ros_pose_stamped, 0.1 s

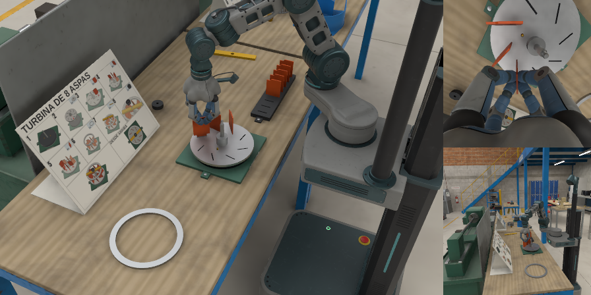R 483 159 114, 1 0 -100, 17 99 0, 4, tips 0 -12 156, 11 0 157, 0 12 157, -11 0 157. Base. Camera -61 1186 1070, 31 -66 -68, -91 -42 -1
pose: {position: {x: 0.4834, y: 0.1588, z: 0.1139}, orientation: {x: 0.086, y: 0.996, z: 0.001, w: 0.003}}
gripper: {position: 0.0043}
thumb: {thumb_x: 0.0000, thumb_y: -0.0118, thumb_z: 0.1564}
index: {index_x: 0.0112, index_y: 0.0000, index_z: 0.1568}
middle: {middle_x: 0.0000, middle_y: 0.0115, middle_z: 0.1571}
ring: {ring_x: -0.0113, ring_y: 0.0000, ring_z: 0.1573}
base: {forward: 0.0000, left: 0.0000, turn_left: 0.000}

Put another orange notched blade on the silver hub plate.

pose: {position: {x: 0.4834, y: 0.1588, z: 0.1098}, orientation: {x: 0.086, y: 0.996, z: 0.000, w: 0.003}}
gripper: {position: 0.0000}
thumb: {thumb_x: 0.0000, thumb_y: 0.0009, thumb_z: 0.1490}
index: {index_x: -0.0095, index_y: 0.0000, index_z: 0.1432}
middle: {middle_x: 0.0000, middle_y: -0.0102, middle_z: 0.1433}
ring: {ring_x: 0.0105, ring_y: 0.0000, ring_z: 0.1434}
base: {forward: 0.0001, left: 0.0000, turn_left: 0.000}
